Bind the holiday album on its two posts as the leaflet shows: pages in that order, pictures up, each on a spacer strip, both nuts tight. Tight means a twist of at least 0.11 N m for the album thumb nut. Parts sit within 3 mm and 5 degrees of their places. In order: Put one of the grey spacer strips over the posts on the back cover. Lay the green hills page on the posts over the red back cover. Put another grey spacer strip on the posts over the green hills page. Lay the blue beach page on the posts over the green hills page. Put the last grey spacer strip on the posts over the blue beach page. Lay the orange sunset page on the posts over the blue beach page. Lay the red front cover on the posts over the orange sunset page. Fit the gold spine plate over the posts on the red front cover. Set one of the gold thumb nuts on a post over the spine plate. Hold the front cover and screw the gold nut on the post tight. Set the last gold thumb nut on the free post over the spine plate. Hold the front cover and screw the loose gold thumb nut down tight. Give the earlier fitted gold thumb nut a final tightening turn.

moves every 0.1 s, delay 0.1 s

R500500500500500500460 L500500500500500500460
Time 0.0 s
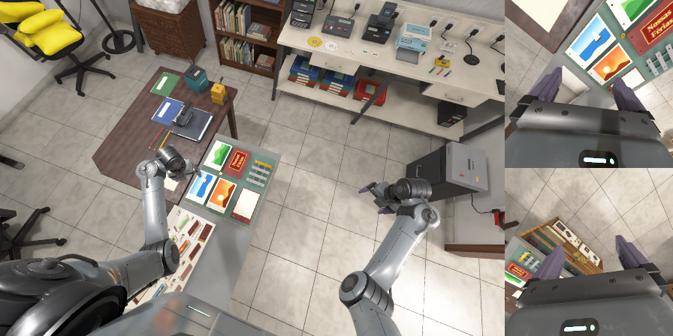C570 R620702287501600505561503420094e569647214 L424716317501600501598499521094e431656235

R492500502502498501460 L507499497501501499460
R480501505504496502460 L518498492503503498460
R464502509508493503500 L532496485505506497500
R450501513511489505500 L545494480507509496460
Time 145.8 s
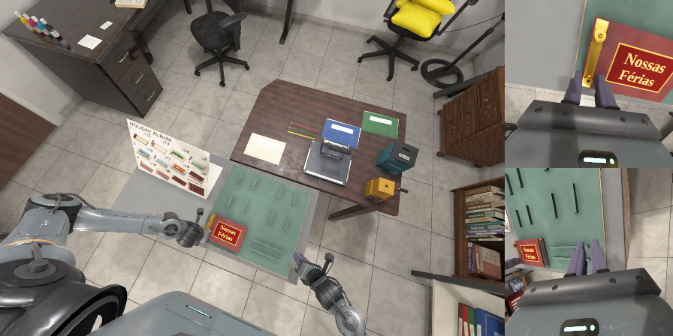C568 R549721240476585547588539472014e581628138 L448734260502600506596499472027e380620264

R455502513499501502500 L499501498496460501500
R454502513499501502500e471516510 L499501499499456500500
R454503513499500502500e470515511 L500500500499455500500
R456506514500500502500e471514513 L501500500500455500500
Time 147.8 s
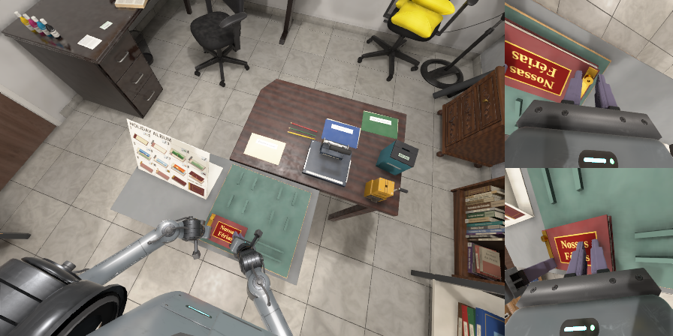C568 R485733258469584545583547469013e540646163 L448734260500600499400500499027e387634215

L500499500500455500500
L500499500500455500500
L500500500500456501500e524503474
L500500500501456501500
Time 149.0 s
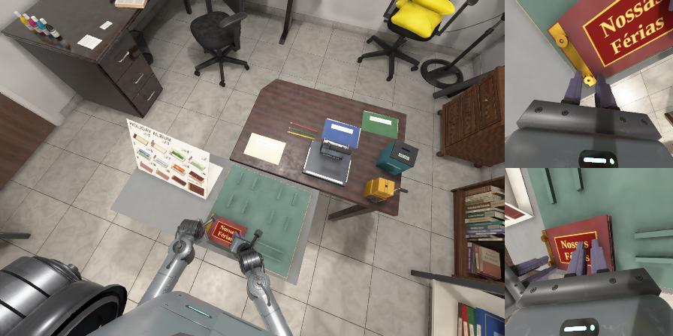C568 R485733258469584545583547469013e540646163 L448734260500600499552499415027e427636183

L500500501500461501500e504500499
L500500500500470501500e503500500
L500500500500481500500e502500499
hold
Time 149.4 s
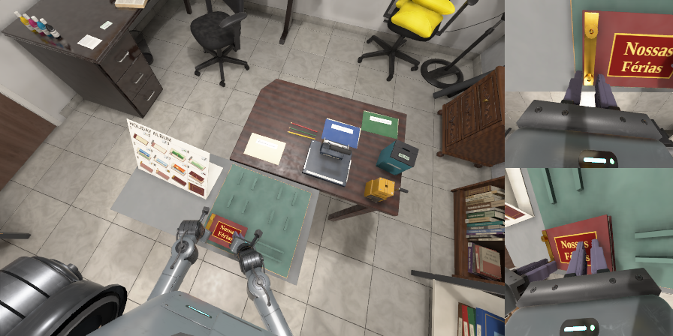C568 R485733258469584545583547469013e540646163 L448734260500600499589500454027e433636182

hold
hold
L500500500500500500473
L500500501500502500500
L500500501500512500500
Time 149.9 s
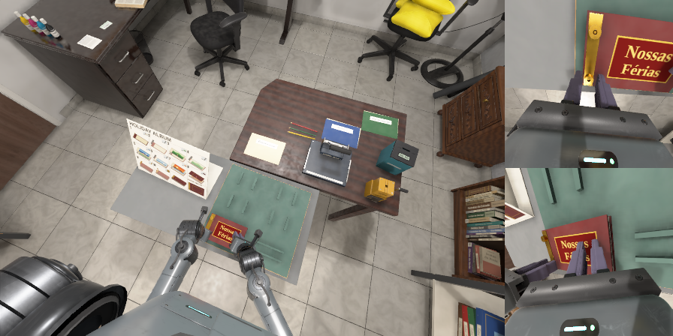C568 R485733258469584545583547469013e540646163 L448734260500600499590499456027e433636182

L500500500500524500500
L500500500500537500500
L500500500500547500500e461500511
L500500500501551500500
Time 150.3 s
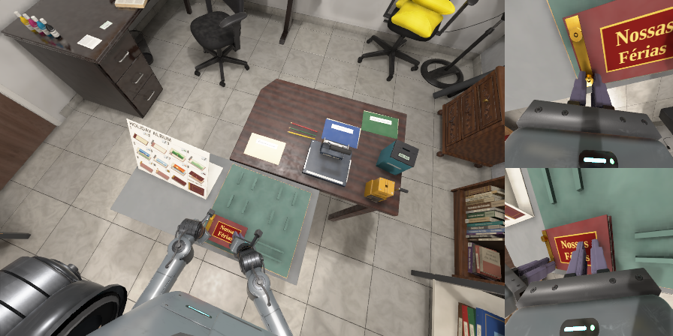C568 R485733258469584545583547469013e540646163 L448734260500600499562499422015e425636184

L500500500500551500500
L500500500500551500500e463499522
L500500500500552500500
L500500500500551500500
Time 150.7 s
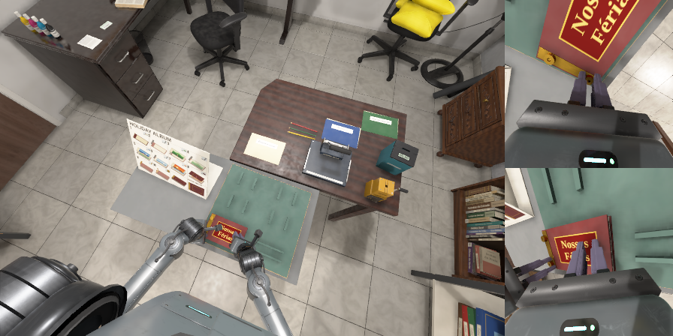C568 R485733258469584545583547469013e540646163 L448734260500600500487500401015e408636192

L500500500500551500500e467497532
L499500500500551500500
L500500501500551500500
L500500501500551500500
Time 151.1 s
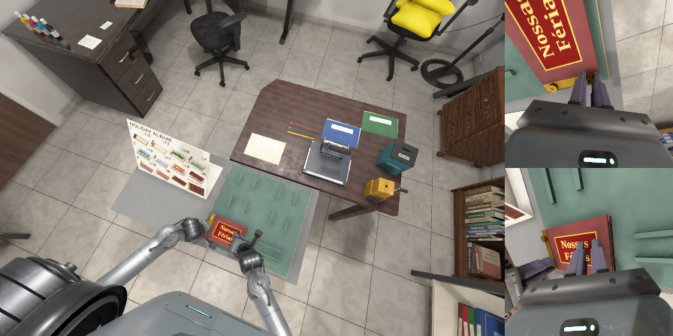C568 R485733258469584545583547469013e540646163 L448734260500600500420500440014e393635206

L500500501501551500500e476493544
L500500501501551500500
L500500501500551500500
L500500501500551500500
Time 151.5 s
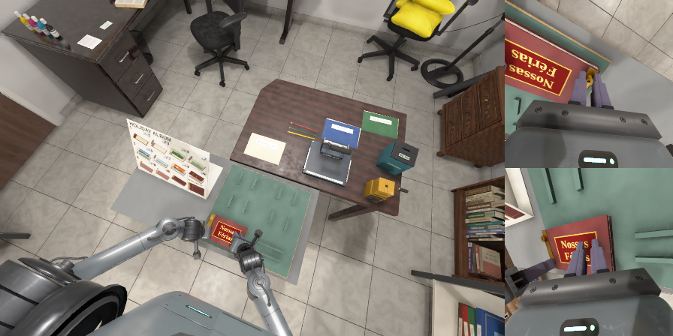C568 R485733258469584545583547469013e540646163 L448734260500600500401500515014e383632224

L501500500500551500500
L501500500500551500500
L501500500500551500500
L501500500500551500500
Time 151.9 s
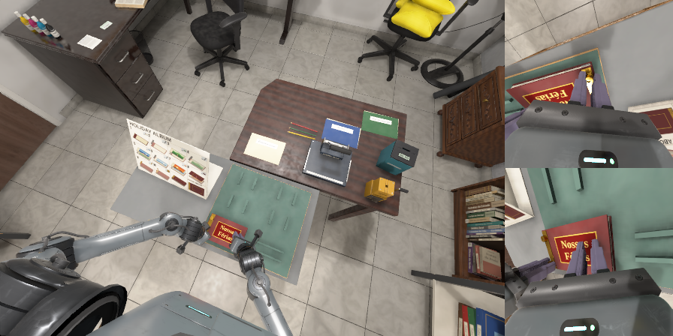C568 R485733258469584545583547469013e541646163 L448734260500600500442500581014e379629239

L501500500500552500500
L501500500500552500500
L501500500500551500500
L501500500500551500500
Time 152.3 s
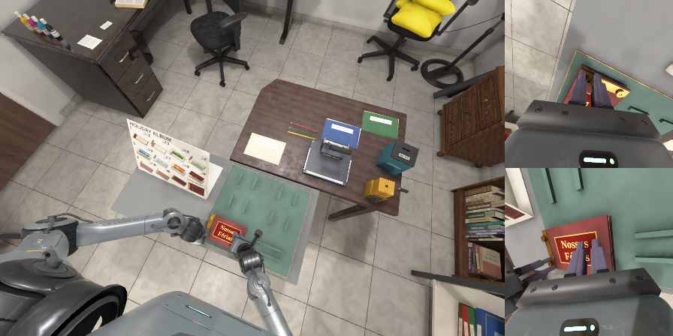C568 R485733258469584545583547469013e541646163 L448734260500600500518500598014e379626251

L501500499500552500500
L501500499500551500500
L501500499500551500500
L501500499499552500500
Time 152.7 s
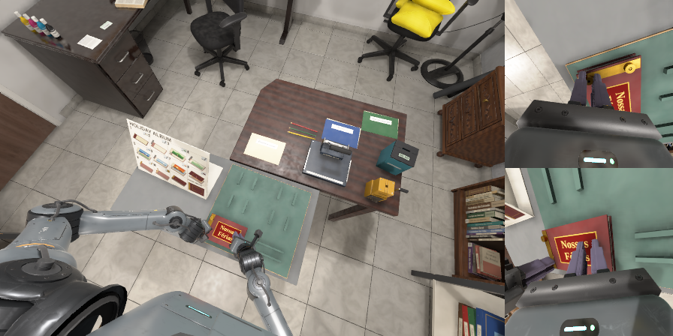C568 R485733258469584545583547469013e540646163 L448734260500600500583500556014e380623260

L501500499499552500500
L501500499500551500500
L501500499500551500500
L500500499500552500500e508493518
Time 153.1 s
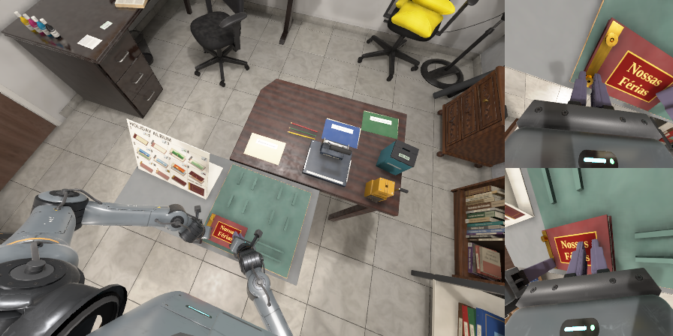C568 R485733258469584545583547469013e540646163 L448734260499600500598501480014e383621267

L500500499499552500500
L500500499499552500500
L500500499500551500500
L500500499500551500500
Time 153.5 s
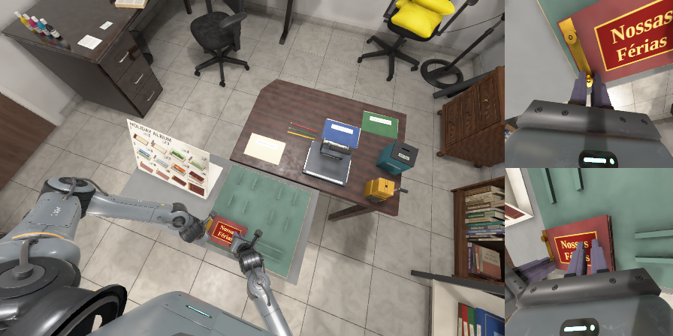C568 R485733258469584545583547469013e540646163 L448735260500600500553500416014e386618275

L500500499500552500500
L500500499500552500500
L500500500500548500500
L500500500500529500500
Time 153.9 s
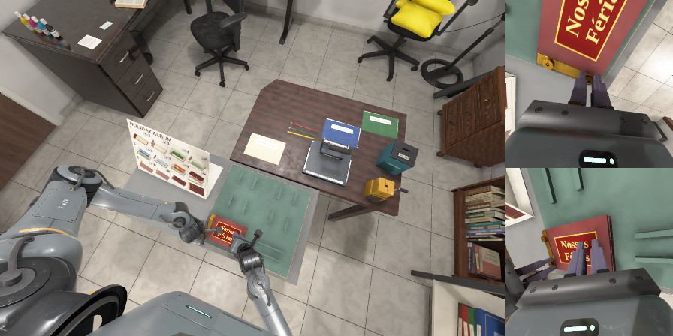C568 R485733258469584545583547469013e540646163 L448735260500600500478500403014e390616281

L500500500500510500500
hold
hold
L500500500500497500513
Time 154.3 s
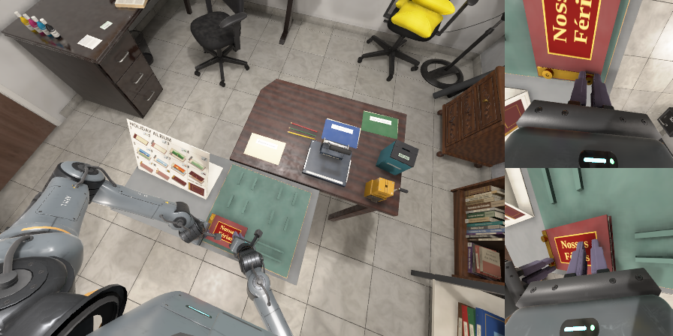C568 R485733258469584545583547469013e540646163 L448735260500600500461500408014e392615284

L500500500500491500500
L500500500500474500500
L500500500500456500500
L500500500500448500500
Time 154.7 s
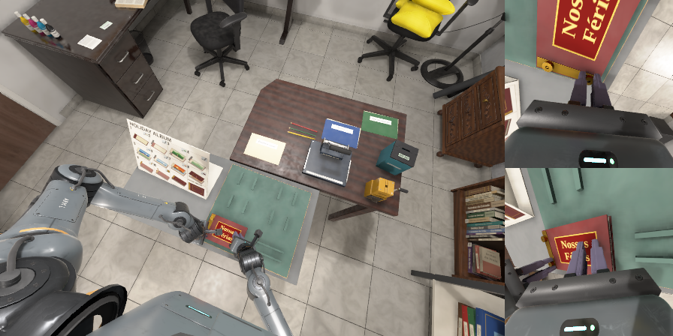C568 R485733258469584545583547469013e540646163 L448735260500600500489500401015e391616282

L499500500500447500500
L499500500500447500500
L500500500500447500500
L500500500500447500500
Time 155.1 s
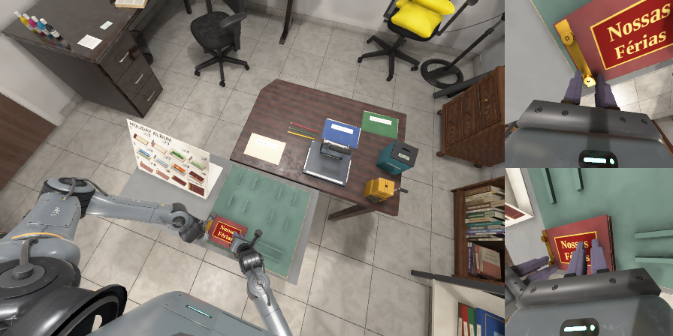C568 R485733258469584545583547469013e540646163 L448734260500600500565500424027e386618275

L500500500500447500500
L500500500500447500500
L500500500500447500500e494504487
L499500500500447500500
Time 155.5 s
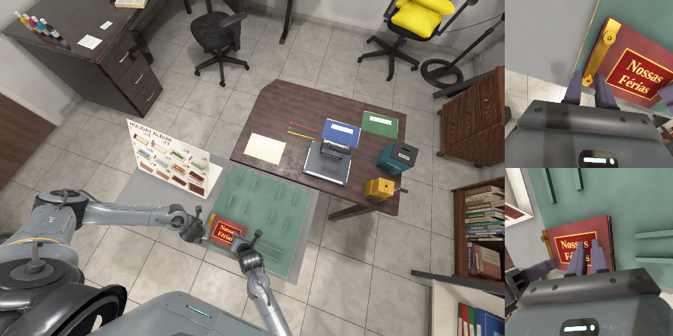C568 R485733258469584545583547469013e540646163 L448734260500600500600500496027e383621267

L500500501500447500500
L500500500500447500500
L500500500500447500500
L500500500500447500500
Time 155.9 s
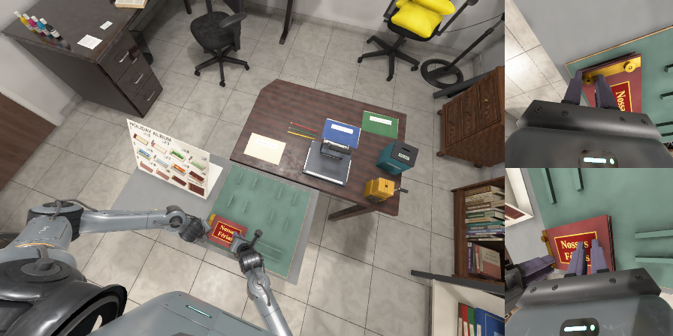C568 R485733258469584545583547469013e540646163 L448734260500600499571500571027e381623260

L500500500500447500500
L500500500500447500500
L500500500500447500500
L500500500500447500500
